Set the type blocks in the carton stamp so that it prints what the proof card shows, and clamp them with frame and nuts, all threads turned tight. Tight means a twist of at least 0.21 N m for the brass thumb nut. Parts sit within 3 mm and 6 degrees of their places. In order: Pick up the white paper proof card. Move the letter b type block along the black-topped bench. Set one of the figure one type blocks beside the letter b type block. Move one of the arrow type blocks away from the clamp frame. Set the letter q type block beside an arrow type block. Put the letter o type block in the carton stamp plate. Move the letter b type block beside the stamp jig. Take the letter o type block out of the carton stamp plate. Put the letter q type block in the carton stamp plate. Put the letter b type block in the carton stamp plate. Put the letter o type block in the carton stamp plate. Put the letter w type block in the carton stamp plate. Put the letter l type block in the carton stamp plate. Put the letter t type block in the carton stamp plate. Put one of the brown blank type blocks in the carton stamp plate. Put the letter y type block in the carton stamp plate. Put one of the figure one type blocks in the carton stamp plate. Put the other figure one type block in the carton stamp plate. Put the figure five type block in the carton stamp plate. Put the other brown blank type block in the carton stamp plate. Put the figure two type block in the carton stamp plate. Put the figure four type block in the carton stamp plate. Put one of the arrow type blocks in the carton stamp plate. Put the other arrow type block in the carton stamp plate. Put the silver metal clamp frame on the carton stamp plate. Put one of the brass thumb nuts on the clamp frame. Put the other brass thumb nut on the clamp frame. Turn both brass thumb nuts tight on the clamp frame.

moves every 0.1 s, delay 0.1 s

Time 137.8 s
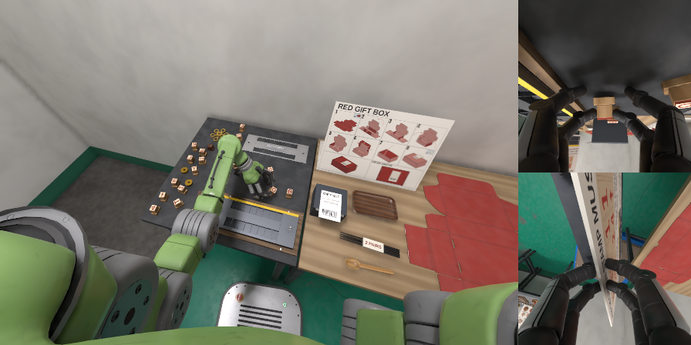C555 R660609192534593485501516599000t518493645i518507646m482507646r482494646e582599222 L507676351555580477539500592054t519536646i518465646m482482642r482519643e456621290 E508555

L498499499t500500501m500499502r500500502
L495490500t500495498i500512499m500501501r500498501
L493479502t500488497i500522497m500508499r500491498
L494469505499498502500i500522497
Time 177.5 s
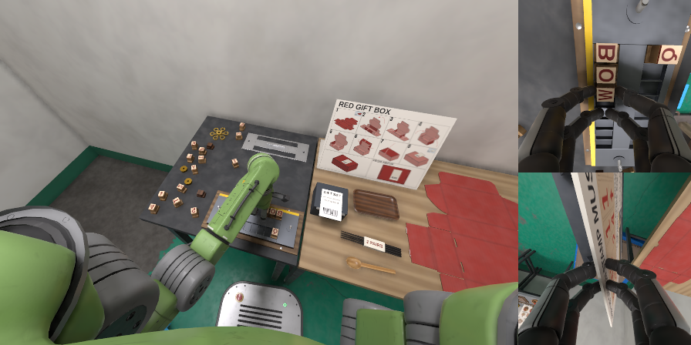C555 R660606193534593485501516599000t519493645i518507646m482507646r482494646e582597222 L500670327500600499470499404026t518522646i518480646m482491644r482509644e457612263 E508555

Lt500505500m500484502r500515502
Lm500490501r500509501
hold
Li500499500
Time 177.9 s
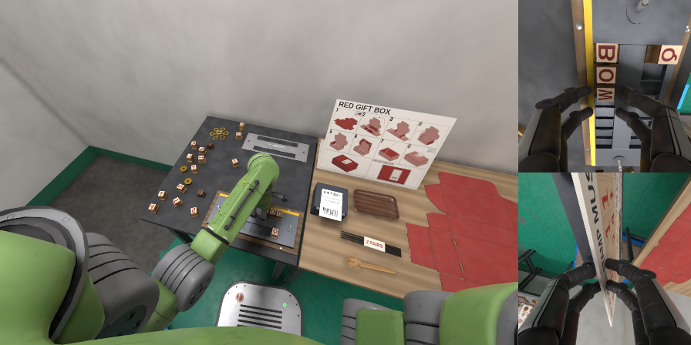C555 R660606193534593485501516599000t519493645i518507646m482507646r482494646e582597222 L500670327500600500470499404040t518528646i518473647m482474646r482526646e457612263 E508555

Rt499524486m500465478 L499495500m500498500r500502500
L499486500
L492482505
L479482514
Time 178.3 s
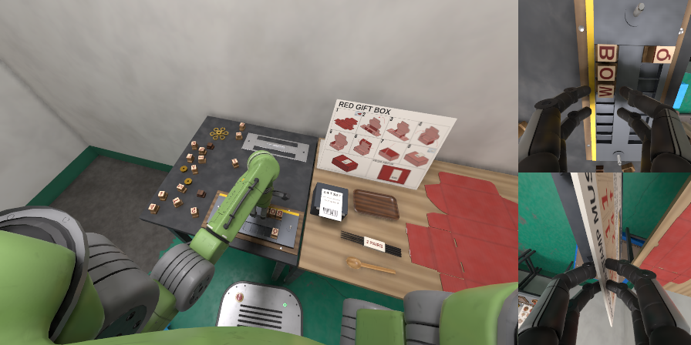C555 R660606193534593485501516599000t518493646i518507646m482507646r482494646e582597222 L499665328500600500470500404040t518528646i518472647m482472646r482528646e457610263 E508555

L466487525500498500500
L456494533
L450499537500498500500
L448501538500497500500
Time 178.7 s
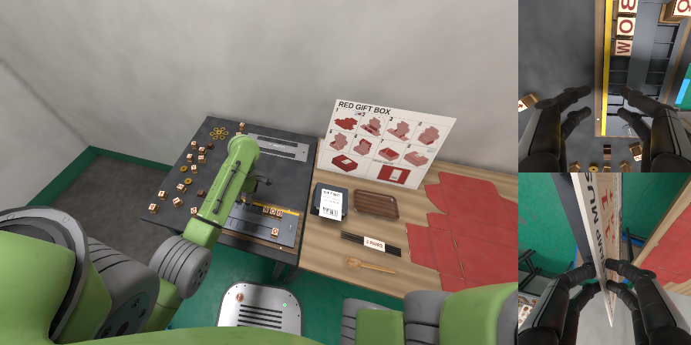C555 R660606193534593485501516599000t518493646i518507646m482507646r482494646e582597222 L481662341500600499473499404040t518528646i518472647m482472646r482528646e455609270 E508555

L448500539
L449500538501498501500
L449500538501497501500
L449500538
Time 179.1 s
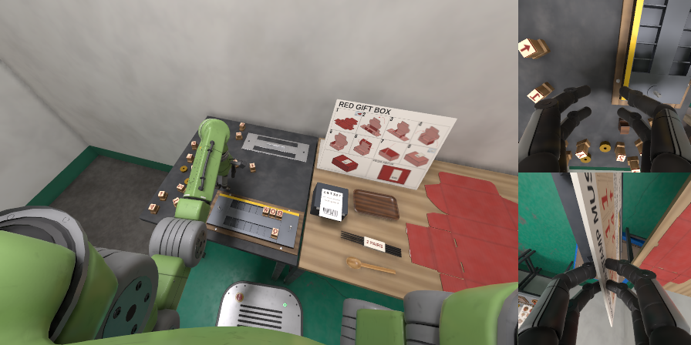C555 R660606193534593485501516599000t518493646i518507646m482507646r482494646e582596222 L459662358500600498477499403040t518528646i518472647m482472646r482528646e451608283 E508555

L449500538502498501500
L449500538502497501500
L448500539502497500500
L449500538502498500500
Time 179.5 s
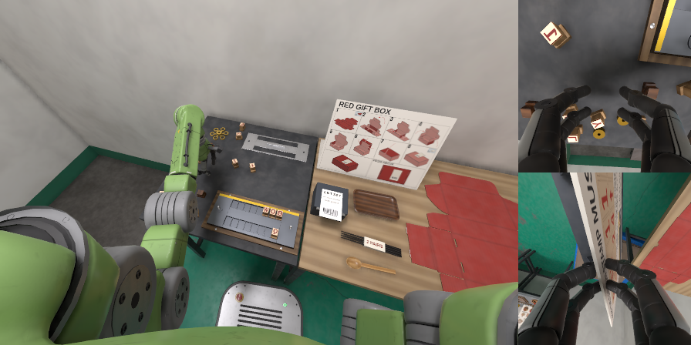C555 R660606192534593485501516599000t518493646i518507646m482507646r482494646e582596222 L438662375501600499480499402040t518528646i518472647m482472646r482528646e444604300 E508555

L449501537501498501500
L451502537501498501500
L458505532502498501500
L470509522
